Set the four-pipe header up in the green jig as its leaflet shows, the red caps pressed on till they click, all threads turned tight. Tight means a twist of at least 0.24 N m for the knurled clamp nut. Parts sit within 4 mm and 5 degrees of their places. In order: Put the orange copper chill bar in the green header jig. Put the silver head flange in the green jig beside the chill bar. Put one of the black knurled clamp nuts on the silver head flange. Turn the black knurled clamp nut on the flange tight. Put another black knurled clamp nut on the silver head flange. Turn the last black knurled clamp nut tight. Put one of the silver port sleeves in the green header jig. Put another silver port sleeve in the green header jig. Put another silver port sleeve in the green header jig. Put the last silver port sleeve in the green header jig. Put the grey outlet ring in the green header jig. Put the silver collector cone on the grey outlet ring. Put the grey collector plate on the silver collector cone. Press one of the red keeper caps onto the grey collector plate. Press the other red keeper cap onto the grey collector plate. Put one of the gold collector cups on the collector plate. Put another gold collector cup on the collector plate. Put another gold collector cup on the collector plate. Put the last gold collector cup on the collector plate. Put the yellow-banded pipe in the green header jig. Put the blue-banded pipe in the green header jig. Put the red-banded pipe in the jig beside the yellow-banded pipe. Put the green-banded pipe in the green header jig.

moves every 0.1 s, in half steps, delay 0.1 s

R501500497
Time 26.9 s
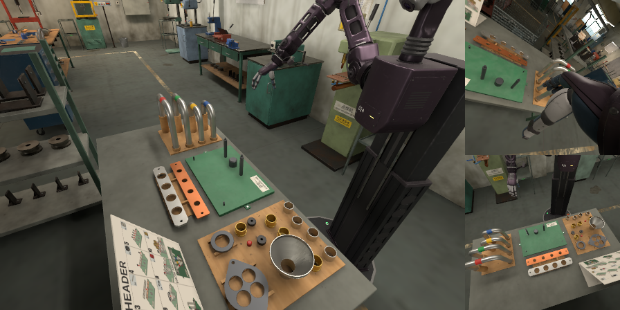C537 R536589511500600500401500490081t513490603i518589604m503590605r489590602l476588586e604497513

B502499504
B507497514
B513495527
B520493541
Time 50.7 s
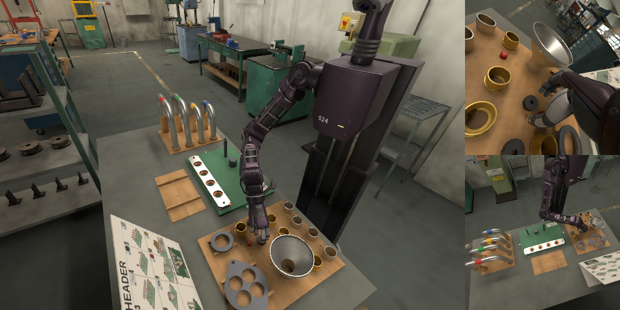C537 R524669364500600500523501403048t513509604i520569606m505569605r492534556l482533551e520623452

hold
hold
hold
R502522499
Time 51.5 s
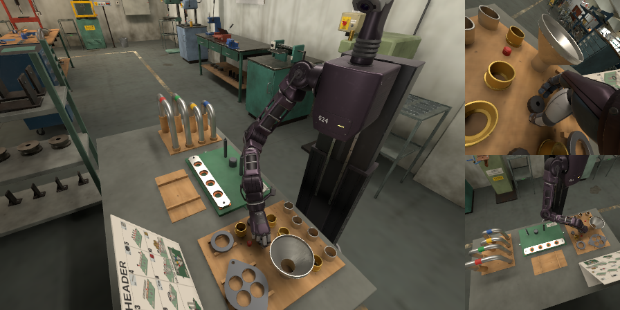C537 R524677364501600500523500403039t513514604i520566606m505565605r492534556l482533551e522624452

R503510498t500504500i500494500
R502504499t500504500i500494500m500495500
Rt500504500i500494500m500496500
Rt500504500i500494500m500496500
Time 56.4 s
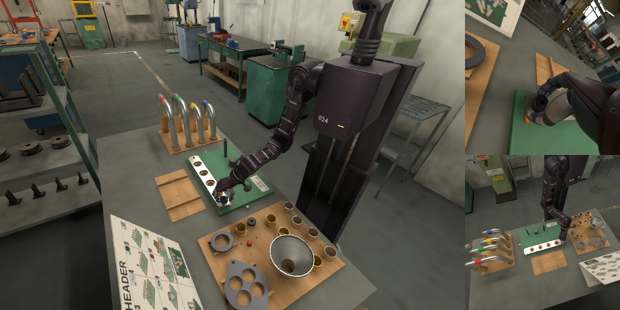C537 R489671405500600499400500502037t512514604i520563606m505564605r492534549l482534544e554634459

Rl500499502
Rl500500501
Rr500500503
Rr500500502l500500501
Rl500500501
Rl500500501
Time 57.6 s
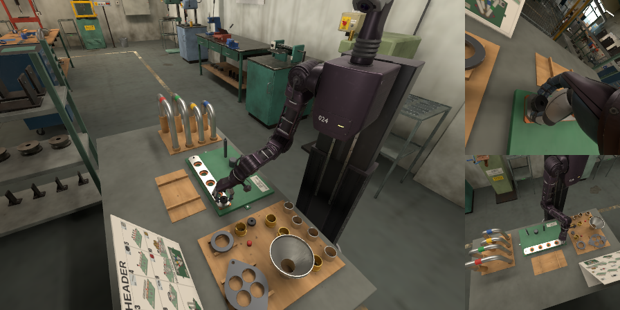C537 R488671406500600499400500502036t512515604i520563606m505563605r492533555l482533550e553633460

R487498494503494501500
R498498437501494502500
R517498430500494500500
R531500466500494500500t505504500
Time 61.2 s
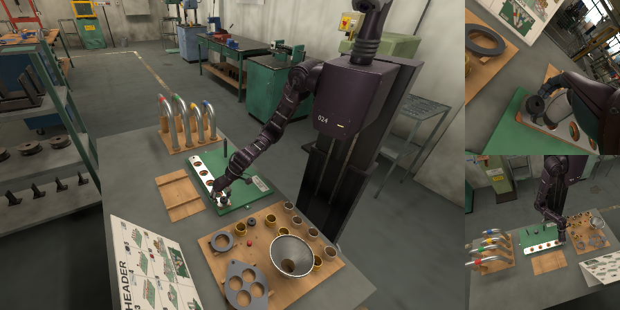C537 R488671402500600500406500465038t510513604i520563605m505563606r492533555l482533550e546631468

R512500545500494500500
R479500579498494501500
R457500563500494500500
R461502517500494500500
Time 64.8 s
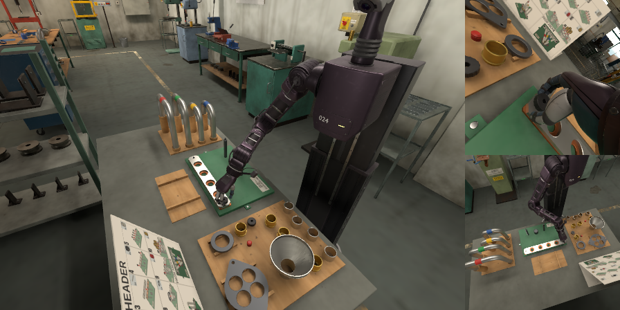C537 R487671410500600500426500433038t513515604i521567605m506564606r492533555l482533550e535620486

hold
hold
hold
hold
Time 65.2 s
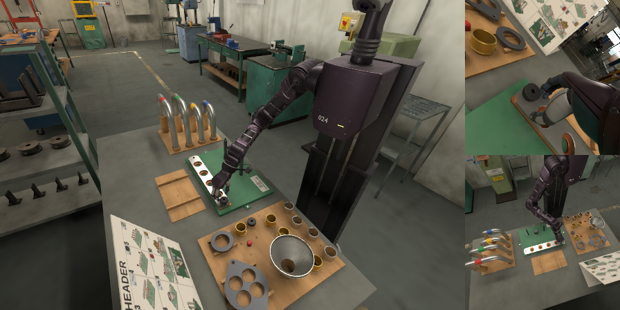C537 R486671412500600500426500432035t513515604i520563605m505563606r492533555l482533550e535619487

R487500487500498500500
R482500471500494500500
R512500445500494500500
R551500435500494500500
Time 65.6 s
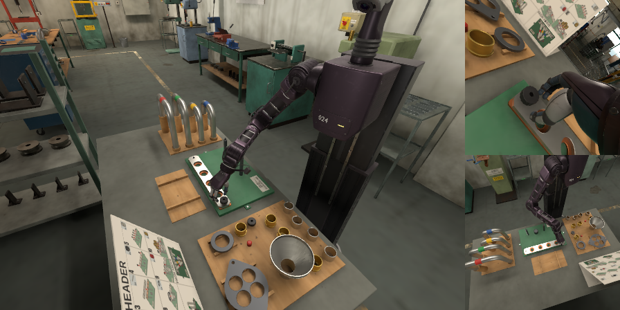C537 R484671409500600500428500431035t513515604i520563605m505563606r492533555l482533550e532620483

R564500459500494500500
R543498501500494500500
R493500545500494500500
R447500562500494500500e457452551
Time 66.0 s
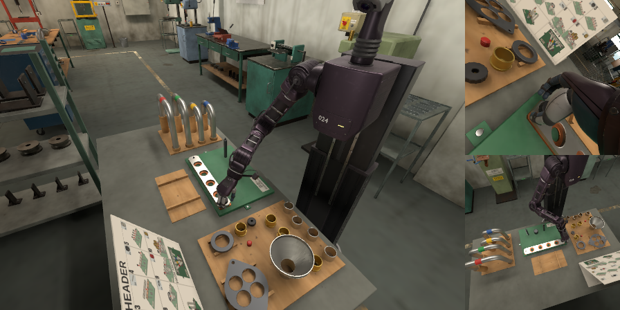C537 R493671404500600500430500428036t513515604i520563605m505563606r492533555l482533550e536621483

R435502539501494502500e448460526
R457502499502494499500m499496499e462486493
R512500455500494500500
R558498438500494500500m500500499
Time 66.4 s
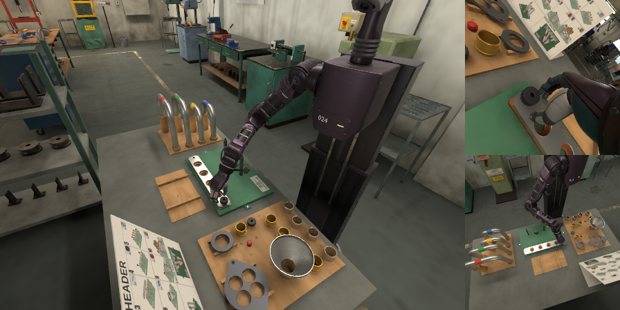C537 R483672408500600500434500425035t513515604i520563605m505563605r492533555l482533550e529618484

R565498464500494500500m500501500
R543498504500494500500
R487500546500494500500
R443500560500494500500
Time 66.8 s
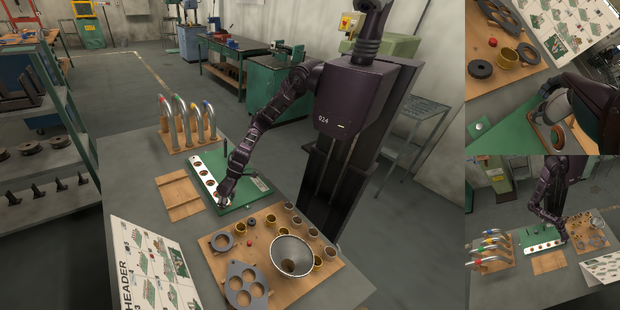C537 R493672404500600500437500422036t513515604i520563605m505564605r492533555l482533550e532619485

R431502534501494502500m500498500
R458502493502494499500m500496499
R516500454500494500500
R561498443500494500500
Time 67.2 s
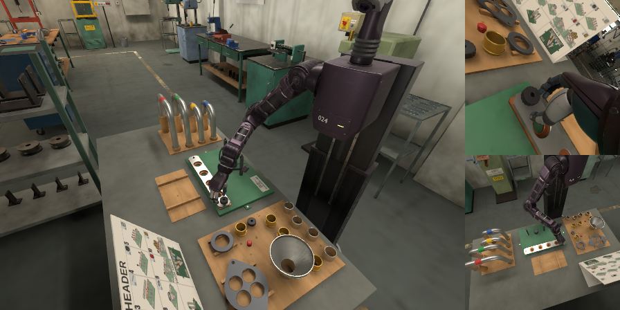C537 R483672408500600500441500420035t513516604i520563605m505563605r492533555l482533550e526616485

R571498470500494500500
R544498506500494500500
R485500543500494500500
R440500552500494500500
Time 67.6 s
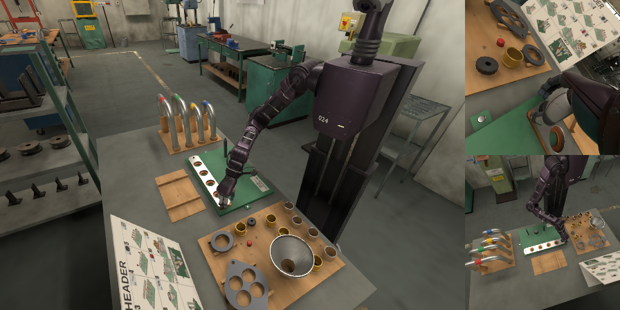C537 R494672404500600500444500417035t513515604i520563605m506563605r492533555l482533550e529617487

R451502524500494500500m499498500
R493504488500496500500t500504500i499499500m499500500
R517502475500496500500i499500500
Rt500504500m500503500
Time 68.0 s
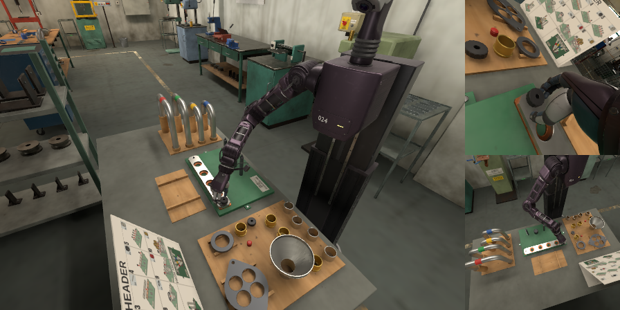C537 R487672407500600500447500415036t513517604i520565605m505565605r492533555l482533550e525614486

Rt500504500
Rt500502500i500498500m500498500
Rt501511497i500493499m500493498r499501499l500500499
Rt502521493i499488498m500488497r500500497l500500498
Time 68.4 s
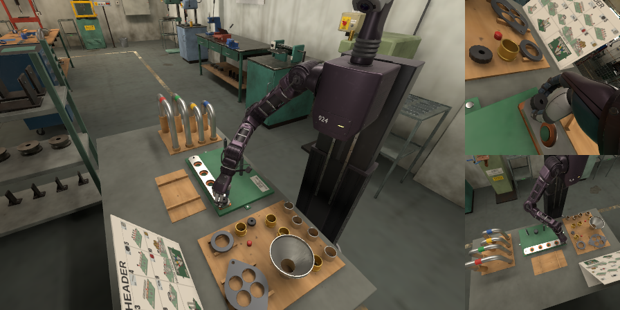C537 R488672406500600500448500415034t512519605i520565605m505566605r492533555l482533550e525614486

Rt503528490i499486497m499487496
Rl500500498
Rt504527490i499487497m500489497r500500498l501500498
R501498494500506500500t504527489i499487497r500500498
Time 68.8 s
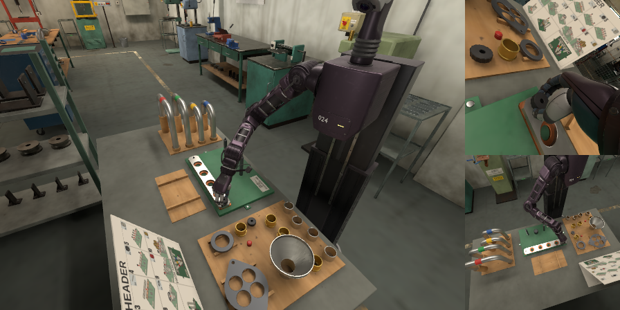C537 R488672407500600500448500415025t512523604i520560605m505560604r492533552l482533547e526614486

R501498494500538500500r500500498l500500498
R501498494500574500500t504528489r500500498l500500498
R501498494501600502500
R500498496501606502500t509528489r500501498l500500498
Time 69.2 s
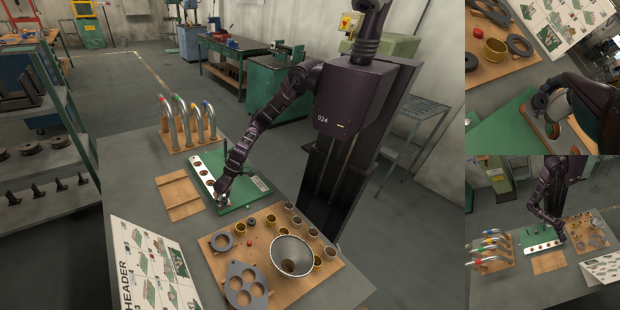C537 R489672406501600500419501441024t506523604i521559605m506560604r492533550l482533545e538624480

R496498498501606502500
R497498499501600502500t515528489m498488496l500501499e581546385
R497498499501570502500t518528489i497490497m498487496r499501499l500501499
R498498501
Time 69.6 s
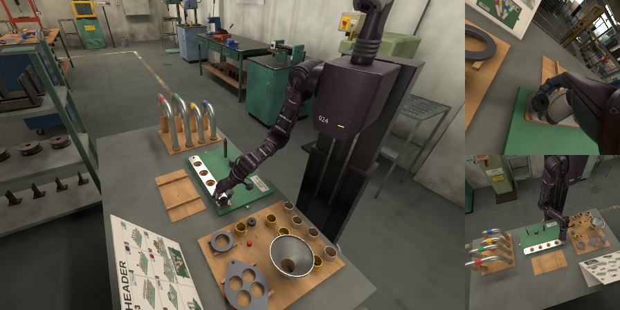C537 R489672405501600499400501498023t502523603i522557605m506561605r492534548l482534544e553633461

R498498504503510501500t521528488m498486495l500501499
hold
Rt519528488i496491497r500501499
Rt510515496i498495499m499492498
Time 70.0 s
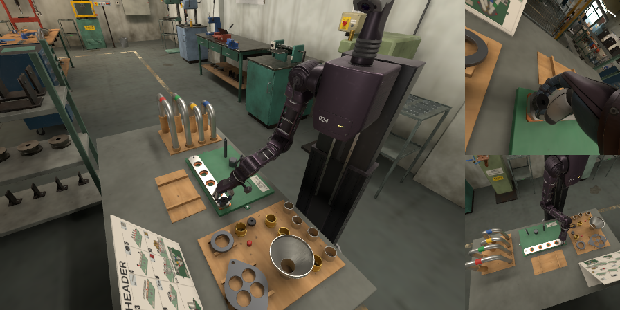C537 R489672405501600500400501501024t506523603i521557604m506562605r491535548l482535543e553634460

R496502505t498500500i500499500m501500500r500499500
Rt498498500i500502500m500502500r500499501
Rt499497500i500505500m500504500
Rt502490500i500510500m500509500r500500502l500499501
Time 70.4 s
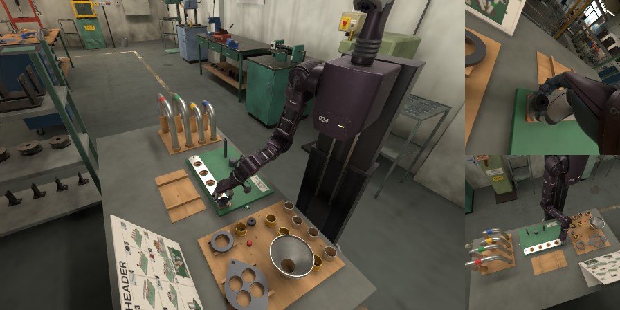C537 R488673406500600500400500502030t505519604i522560605m506564605r492535548l482535543e553634460

Rt505490500i499510500m500505500r500500503l501497503
R503484498t506492500i499505500m500501500l500498504
R502454496t505498500i498501500m499498500r500499505e533506463
R504440495500492500500t503498500i499501500m499501500l500500502e551508446
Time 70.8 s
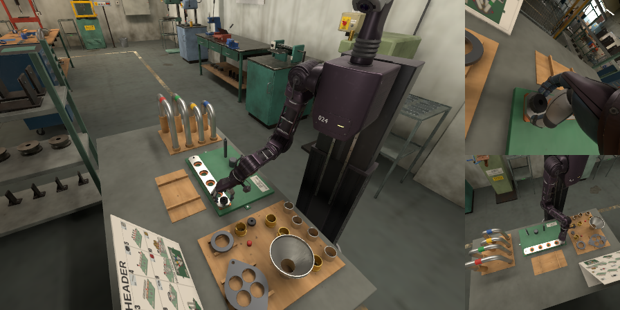C537 R488669406500600500400500503045t511510604i521568605m506568605r492534551l482533546e555634458

R510446494500476500500r500500504e540504465
R514460489501464502500r500500502l501500501e514500500
R516468485501458502500l501500501e502500515
R523474481500458500500l500500501e498500520
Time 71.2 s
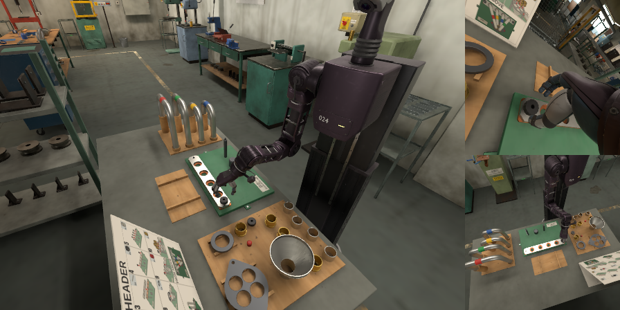C537 R490660404500600500402500482048t512509604i520569605m505570605r492534555l482533548e560634454

R528480477500458500500l500500502e489498528
R532484475500458500500e471492547
R533490474500458500500e464490549
R532496475499458498500
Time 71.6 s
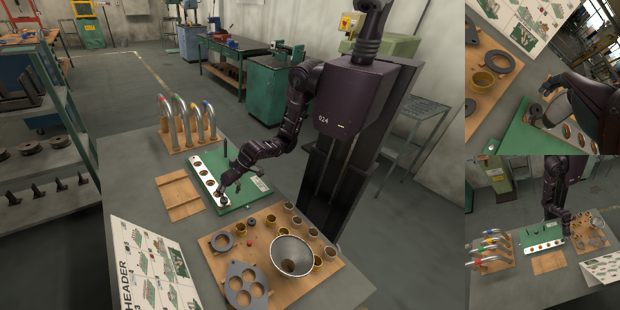C537 R496657400499600501410500456048t512509604i520569605m505570605r492534555l482532550e556633461

R533500474499458498500
R532502472500458500500
R532504472500458500500
R531508474499458498500
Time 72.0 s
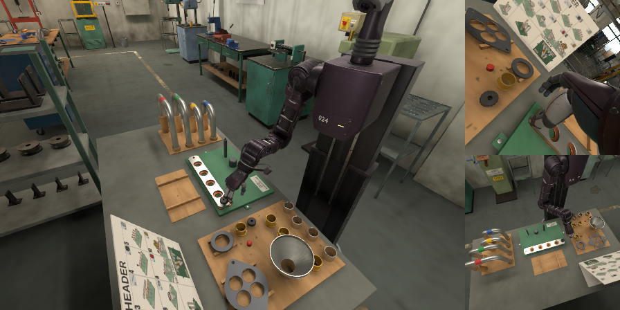C537 R502657395500600501427500432048t512509604i520569605m505570605r492534555l482533550e552632466

R530512476499458498500
R530516476500458500500
R530518476500458500500
R528520477500458500500
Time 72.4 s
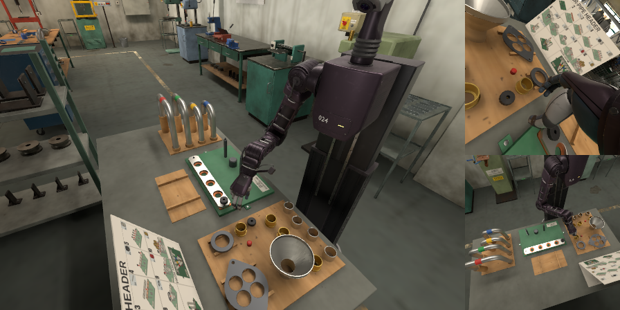C537 R508660390500600501449500414048t512509604i520569605m505570605r492534555l482533550e547630469

R528522477499458498500
R527524478499458498500
R525524480499458498500
R523528481500458500500
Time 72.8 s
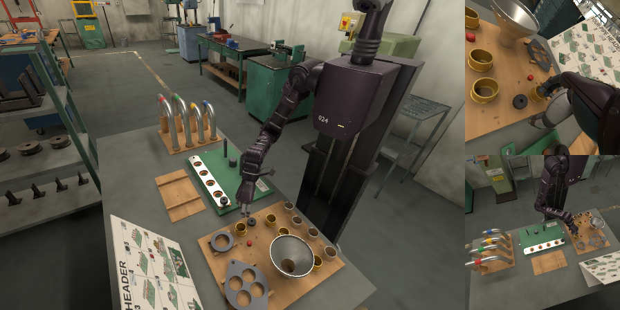C537 R513665386500600500475500403048t512509604i520569605m505570605r492534555l482533550e541628471

R522530482500458500500
R515524486500468500500
R509512492499482498500
hold
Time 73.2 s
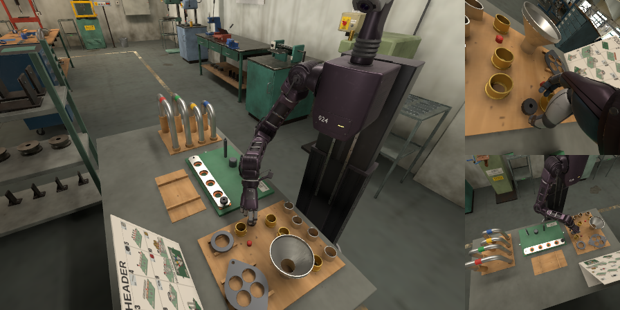C537 R516669384500600500497500400048t512509604i520569605m505570605r492534555l482533550e535627470

hold
hold
R500522500
R500542500t500506500i500495500m500495500
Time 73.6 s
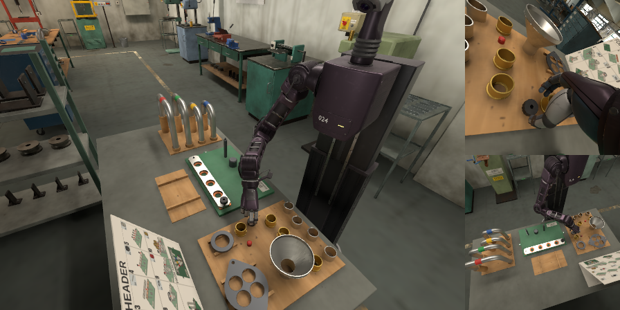C537 R516670384500600500497500400048t512509604i520569605m505570605r492534555l482533550e535627470

R502548499
R502534499i500495500m500495500
R502520499t500504500i500495500m500495500
R502510499t500504500m500495500
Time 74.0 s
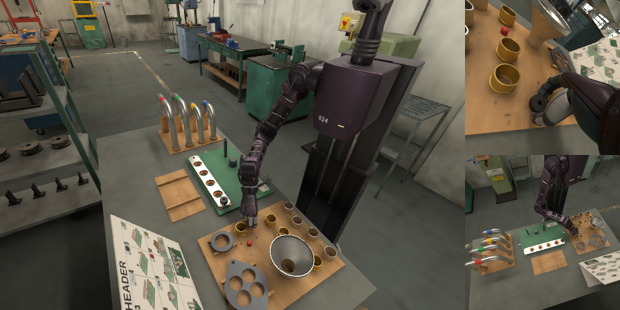C537 R516678384500600500497500400036t512515604i520563605m505564605r492534555l482533550e537628469

Ri500496500m500495500
Rt500503500i500496500m500495500
Rt500503500m500495500
Rt500498500i500496500m501500500
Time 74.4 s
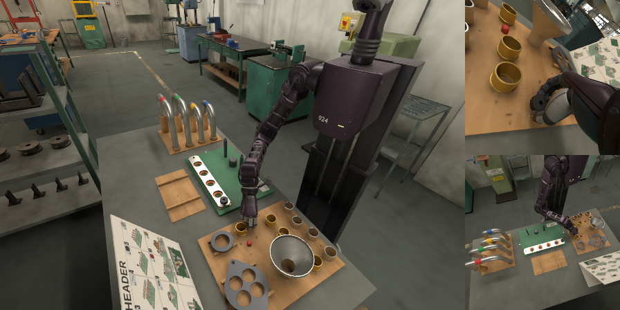C537 R516678384500600500497500400029t512517604i520559605m505559605r492534555l482533550e537628469

Rt500502500i499500500m500499499
Rt501508499i499498500m500497499r500500499l500500499
Rt502515497i499496499m500494498r500500497l501500498
Rt501515497i499494499m500493498
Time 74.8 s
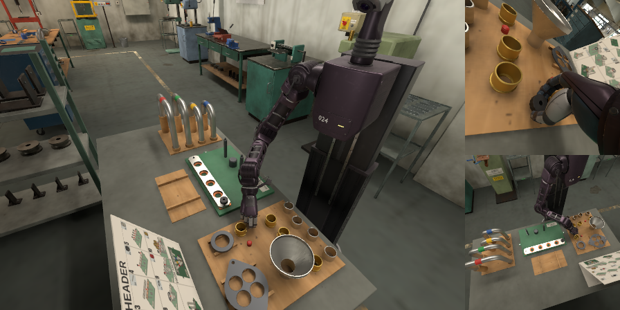C537 R516678384500600500497500400027t513519604i520558605m505558605r492534554l482533549e537628469

Rt501514497i499492499m500492498l501500498
R502498499i499492498r500500498l500500498
R502482499r500500498
R498464501501502502500t501514497r500500498l500500498
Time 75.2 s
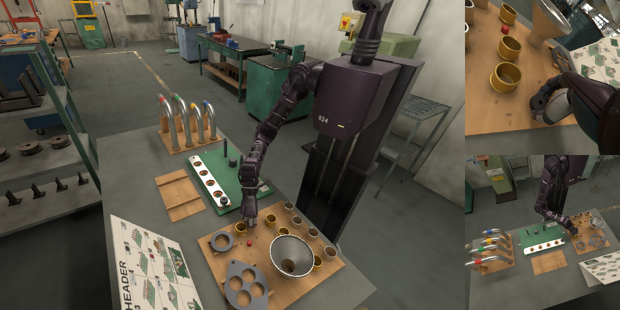C537 R516677384500600500497500400026t513519604i520558605m505557605r492533551l482533546e537628469

R490442514499512503500
R481430531500524500500r500500498l500501498
R466434555500534500500e513488546
R454448574500538500500e516482559
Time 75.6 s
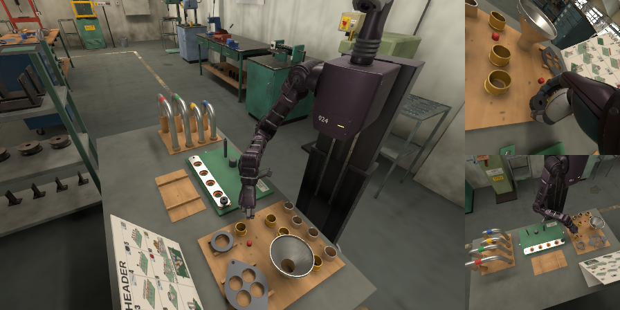C537 R512665389500600500484500401026t513519604i520557605m505557605r492533549l482533544e537626475

R445470589500540500500r500501499l500501499e518476566
R441486594502540499500
R439502595502540499500
R438510593501540502500t500515497r500501499l500501499
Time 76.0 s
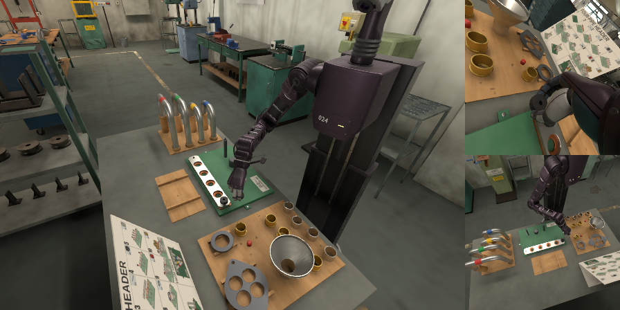C537 R501661407500600500458500409026t513519604i520557605m505557605r492534548l482534543e541621488

R438512593501540502500
R437512594501540502500
R436510593500540500500
R435508591501540502500r499501499e519490519
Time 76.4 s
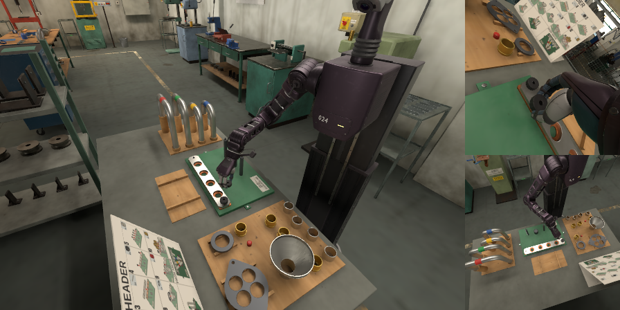C537 R489663426500600499435500424026t511519604i520557605m505557605r492535548l482535543e545616496

R432506590503542501500
R432504588503542501500
R432504588500540500500
R431504586500540500500
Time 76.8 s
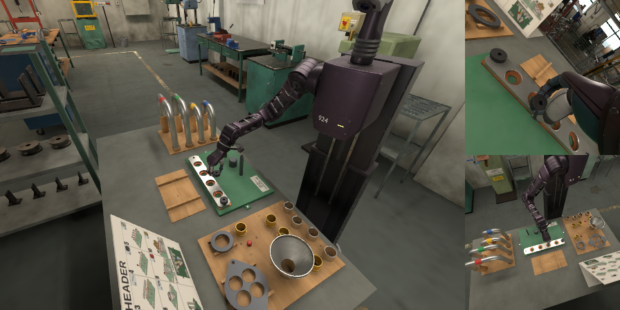C537 R475664444500600500417500444026t511519604i520557605m505557605r491536547l482535543e547615498

R432504588501540502500
R432504588503540501500
R432506588503540501500
R432508588501540502500
